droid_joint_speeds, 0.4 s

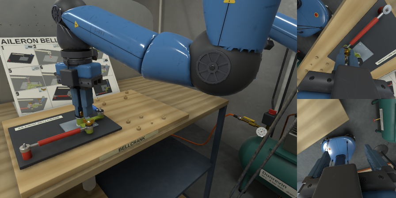R joints -3 -1 114 0 -113 4, 418 -195 132, 0 0 -100, 0 -100 0, 94. L joints 38 -3 111 0 -109 104, 342 420 107, -1 0 -100, 61 79 0, 13. Torso joints 815. Camera -108 415 308, 87 -33 -37, -35 -94 2

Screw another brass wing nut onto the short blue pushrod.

[0.00, 0.00, 0.00, 0.00, 0.00, 0.00, 0.00, -0.47, 0.27, -0.30, 0.01, 0.04, 2.13, 1.00, 0.000]
